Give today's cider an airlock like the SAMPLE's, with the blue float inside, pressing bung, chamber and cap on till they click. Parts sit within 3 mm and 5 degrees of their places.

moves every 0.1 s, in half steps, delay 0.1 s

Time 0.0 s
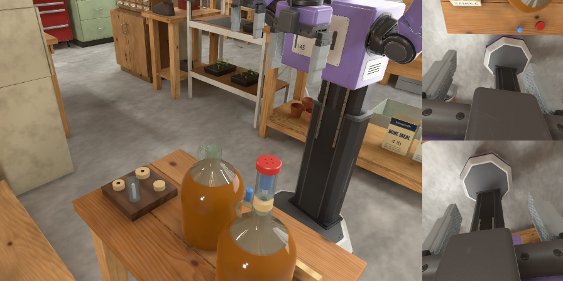C532 R529561508500600500443500582094e513507590 L543556406500600500442500582094e625499427

hold
B504500502
B515500509
B531500518
B545501526
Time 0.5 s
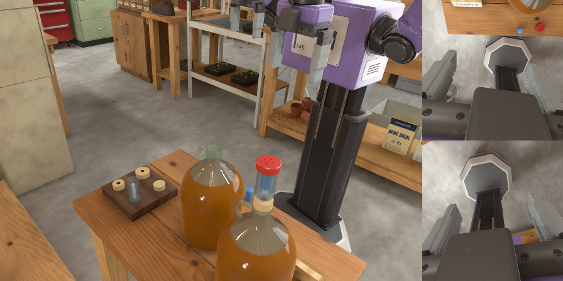C532 R528560506499600499441500581094e511507588 L543555403500600499441500581094e623499426

L491508488 B554502531
B559502534
B560502532
B557501530
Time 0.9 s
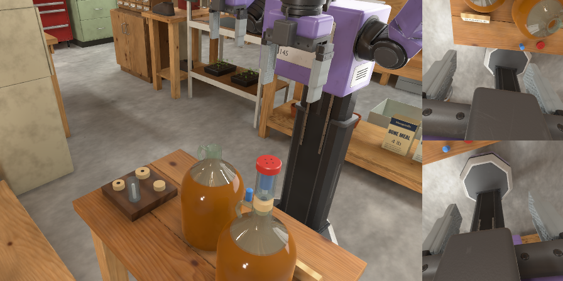C532 R511561482500600500434500575094e490507566 L536557382500600500434500575094e616499414

B548501526
B536501521
B520500513
L506496507
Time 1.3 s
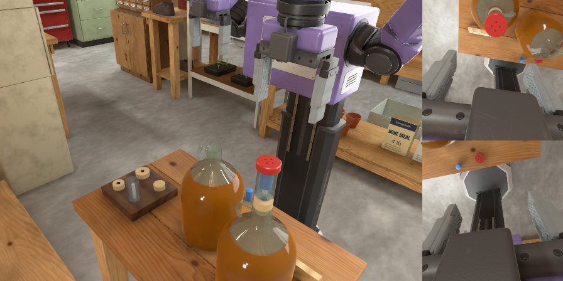C532 R500561463500600500429500570094e471507544 L532557365500600500429500570094e609499402

hold
hold
hold
L495504495
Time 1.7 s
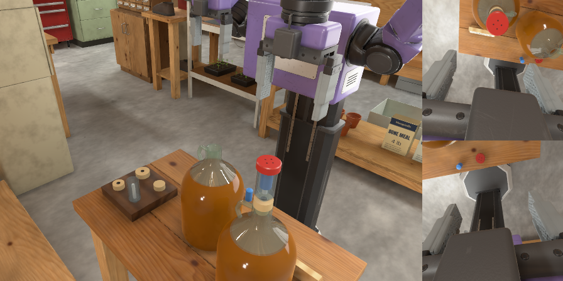C532 R501561465500600500429500570094e470507542 L533556367500600500429500570094e609499401

hold
hold
hold
hold
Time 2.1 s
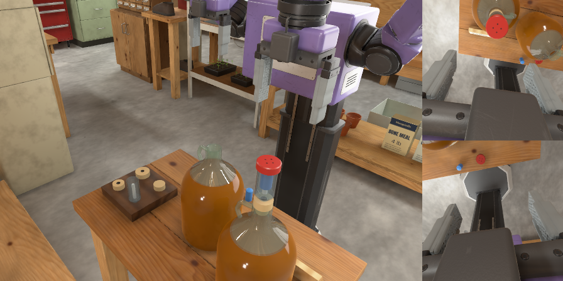C532 R500561464500600500429500570094e470507542 L532556365500600500429500570094e609499401

hold
hold
hold
hold
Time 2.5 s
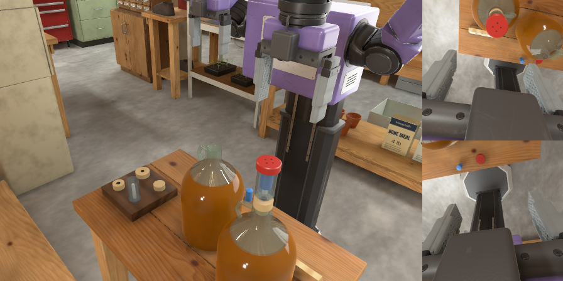C532 R500561464500600500429500570094e470507542 L532556366500600500429500570094e609499401

R489514498500502500500
R476530495500504500466
R454556488500508500500
R438576482500512500500
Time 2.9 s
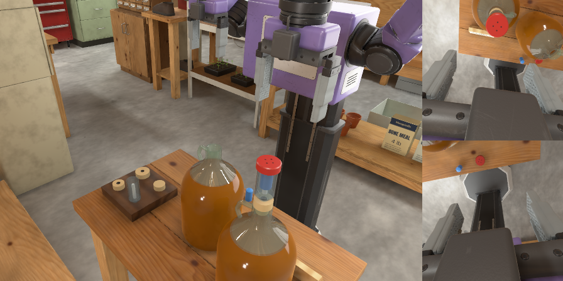C532 R499563463500600500430500571073e469507542 L533556366500600500429500570094e609499401

R423596479500518500500
R417604479500520500500
R414610477500524500500
R412610478500526500500
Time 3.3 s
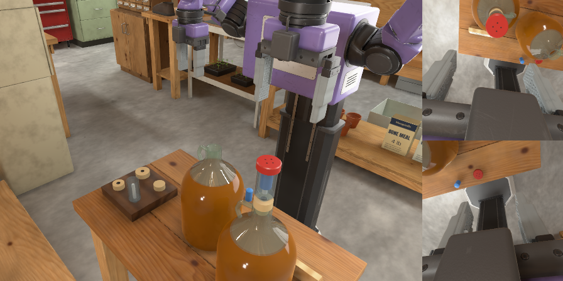C532 R487578460501600500437500577060e465513541 L532556366500600500429500570094e609499401

R412612476499528502500
R410612476499530502500
R412612476499530502500
R412612478500532500500
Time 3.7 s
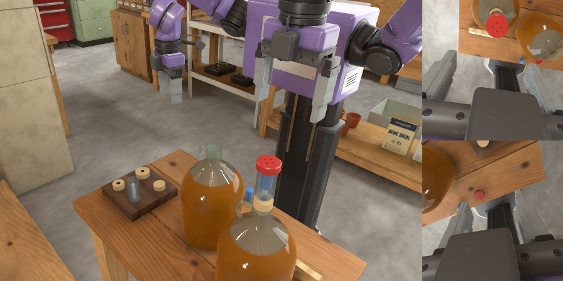C532 R473596456500600500449500586060e460520537 L532556366500600500429500570094e609499401

R412612478500532500500
R412614476499532502500
R412614476499530502500
R412614476499530502500
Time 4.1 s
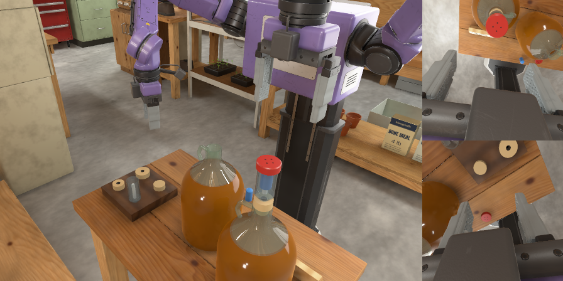C532 R459614452501600500465500594060e457528531 L532556366500600500429500570094e609499401

R412612478498528500500
R414612477498526500500
R419612478499524502500
R425608479499522502500
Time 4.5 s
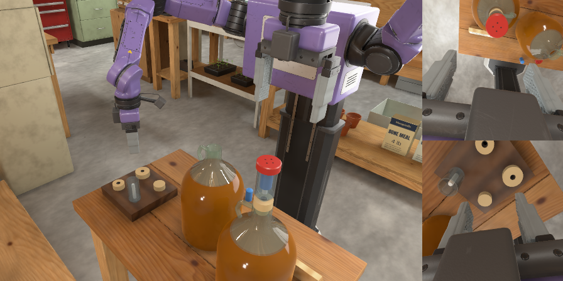C532 R445632449501600500480500598060e455538524 L532556366500600500429500570094e609499401

R436596480499518502500
R449580483498512500500
R466558487498508500500
R480540492
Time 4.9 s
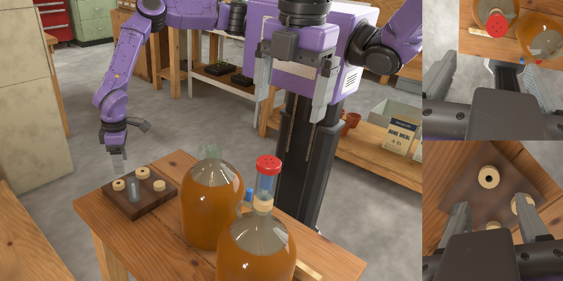C532 R435647446500600500489500599060e455549516 L532556366500600500429500570094e609499401

R491522496
hold
hold
hold
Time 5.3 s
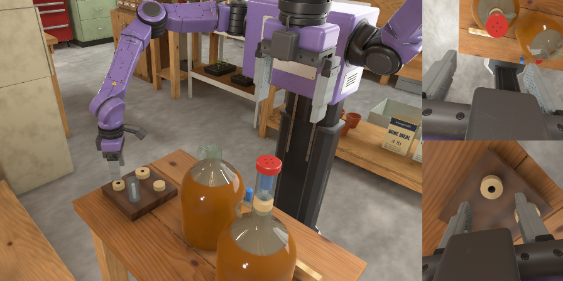C532 R433651445500600500490500600060e455553514 L532556366500600500429500570094e609499401

hold
R496516499
R493534497
R493556497
R495566497
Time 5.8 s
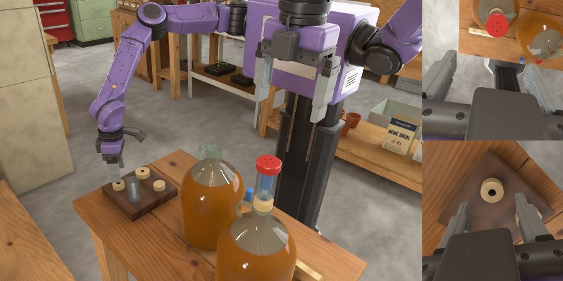C532 R433654445500600500490500600060e455554513 L533556366500600500429500570094e609499401

R498558499
R500542500500502502492
R500524500
R500512502
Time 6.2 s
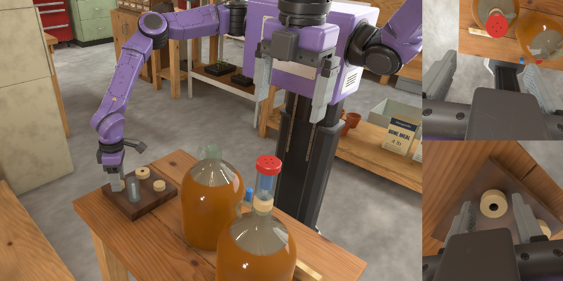C532 R432663445500600500491500600052e456560510 L532556366500600500429500570094e609499401

R500506502500500500500
hold
R500500500500500500460
R500500500500500500460
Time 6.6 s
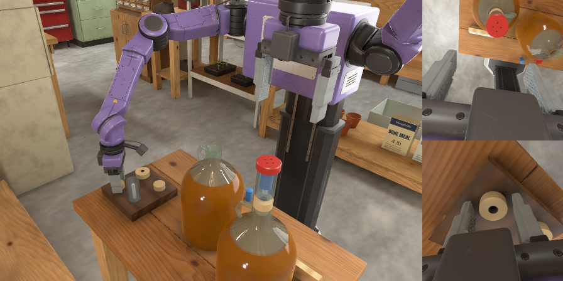C532 R432664445500600500491500600038e457561510 L532556366500600500429500570094e609499401

R500500500500500500490
R500500500500500500490
R500500500500500500490
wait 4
R500480500
R502458500
R505422497500498500500
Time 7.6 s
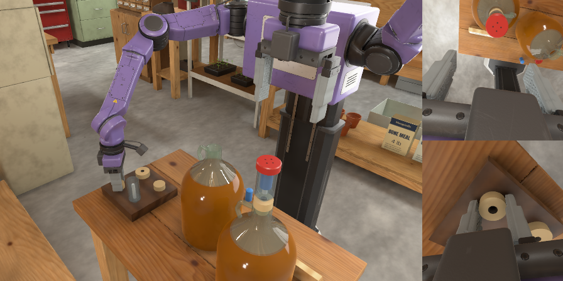C532 R432664445500600500491500600035e457561510 L532556366500600500429500570094e609499401

R517396492500494500500
R531376484500490500500
R546370479500488500500
R561370471502486500500
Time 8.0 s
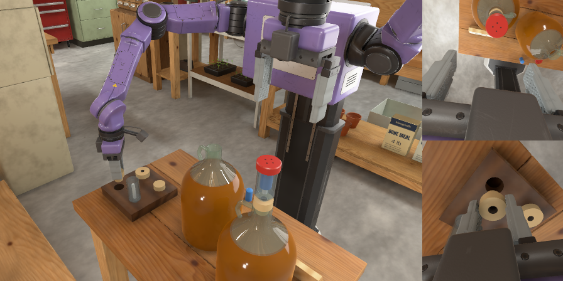C532 R434649444499600500489500599035e455552514 L532556366500600500429500570094e609499401

R570374467501484498500
R580378463501482498500
R585384459501480498500
R593390458502480500500
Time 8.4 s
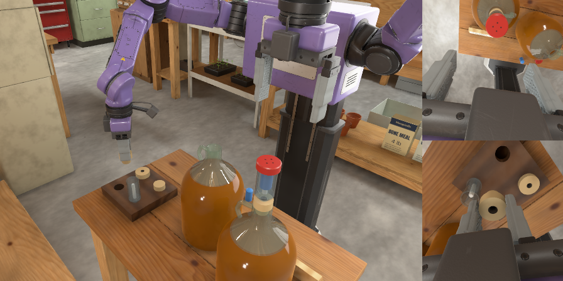C532 R444629439500600500480500598035e456540515 L532556366500600500429500570094e609499401

R596396455500480500500
R602400451500480500500
R605406450500480500500
R609412448500480500500
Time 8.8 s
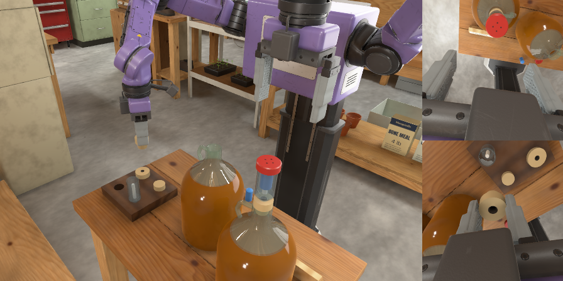C532 R459612432500600500470500595035e460531512 L532556366500600500429500570094e609499401

R613418447500480500500
R616426444500482500500
R620434443500482498500
R620442443500484498500
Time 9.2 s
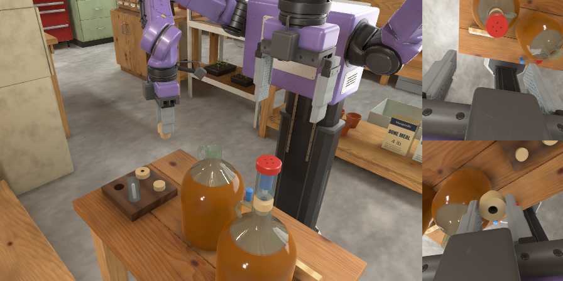C532 R477598423499600500459500591035e466524504 L532556366500600500429500570094e609499401

R618452443500486498500
R605464448500488500500
R590476456
R566486468500494500500e540492462
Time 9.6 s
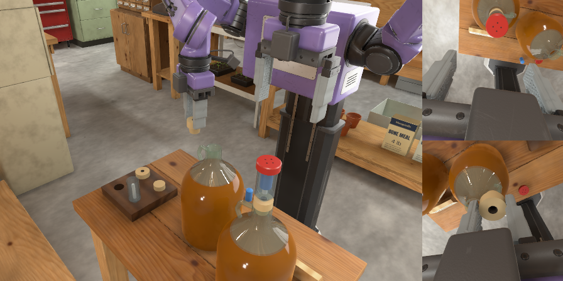C532 R495590414500600500452500588035e475521494 L532556366500600500429500570094e609499401

R544494479
R524496490
hold
hold
